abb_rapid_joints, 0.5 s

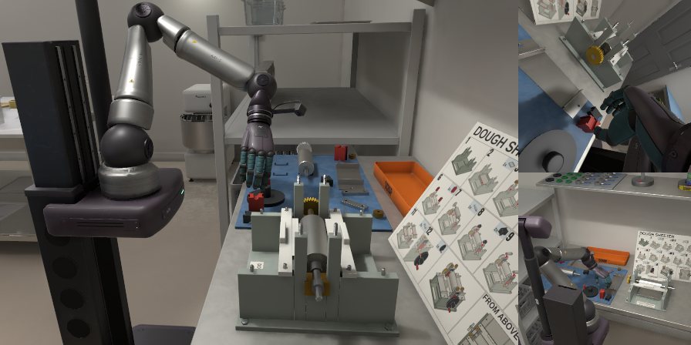R joints -88 37 -81 118 0 63 84, 369 29 100, -17 -1 -99, 17 -99 -2, 36, tips 15 22 124, 21 72 126, 4 72 125, -13 72 122, -27 74 109. Torso joints 575. Base. Camera 450 -843 439, -9 94 -34, 100 8 -2
MoveAbsJ [-88.1,36.9,-81.0,118.1,-0.1,62.6,83.6], vmax, fine, tool0;
g_MoveTo 35.6;
Set_thumb [15.2,21.6,124.0];
Set_index [21.2,72.2,125.5];
Set_middle [4.0,72.2,125.0];
Set_ring [-12.5,72.3,121.8];
Set_little [-27.0,74.5,109.2];
Set_torso [574.5];
Set_base [0.0,0.0,0.0];

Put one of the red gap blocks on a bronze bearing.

MoveAbsJ [-87.1,39.4,-78.7,118.3,1.6,62.6,85.4], vmax, fine, tool0;
g_MoveTo 35.4;
Set_thumb [15.3,21.4,124.0];
Set_index [21.1,71.8,124.8];
Set_ring [-12.5,72.7,121.1];
Set_little [-27.1,74.6,109.2];
Set_base [-0.1,-0.1,0.0];
